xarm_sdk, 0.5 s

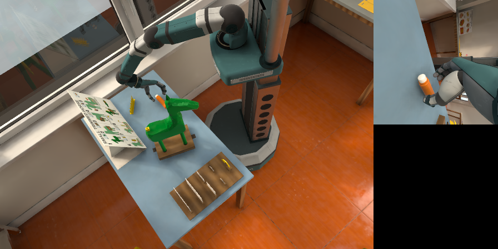R 478 -66 761, -26 53 -81, -89 -46 -1, 56, tips 15 11 124, 21 82 125, 4 82 125. Base. Camera 285 900 2108, 4 -48 -88, -97 18 -14
arm.set_servo_cartesian([478.4, -66.4, 760.9, -179.1, 36.2, -62.3])
arm.set_gripper_position(498)
arm.move_thumb(14.9, 10.9, 124.1)
arm.move_index(20.8, 82.0, 125.1)
arm.move_middle(3.9, 82.2, 125.0)
base.move(0.0, 0.0, 0.0)

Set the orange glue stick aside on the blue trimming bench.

arm.set_servo_cartesian([470.1, -51.3, 737.8, -179.9, 35.0, -61.9])
arm.move_thumb(14.9, 11.0, 124.1)
arm.move_index(20.6, 82.0, 124.8)
arm.move_middle(3.9, 81.9, 124.8)
base.move(-0.1, 0.0, 0.0)
